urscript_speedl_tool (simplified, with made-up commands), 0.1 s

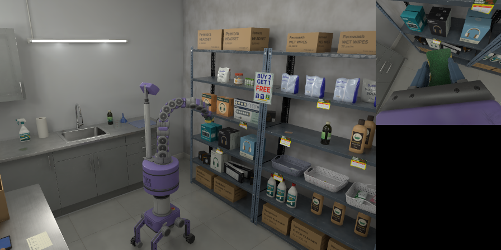R 216 741 2624, 31 69 66, 90 0 -43, 46. Base. Camera 2003, 0 30 96, 100 0 0

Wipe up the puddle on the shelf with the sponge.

speedl(in_tool([-0.002, 0.003, -0.002, 0.00, 0.00, 0.00]), a=5)
rq_move(133)
set_base([-0.046, -0.162, -0.34])
